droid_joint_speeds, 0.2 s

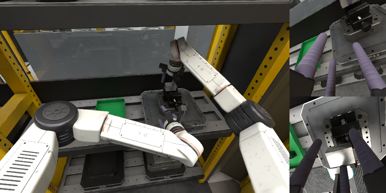R joints 80 29 124 63 21 119 135, 815 -249 235, 26 0 -97, 49 -86 13, 71. L joints 90 -2 77 105 -115 -126 141, 589 -169 211, 94 -1 -34, -7 -98 -18, 67. Torso joints 789. Camera 140 -3 701, 77 -11 -63, -14 -99 1

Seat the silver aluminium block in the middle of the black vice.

[-0.03, 0.00, 0.01, 0.01, 0.00, -0.02, 0.01, 0.47, -0.37, 0.07, 0.23, -0.01, -0.27, -0.16, -0.22, 0.42, 0.016]
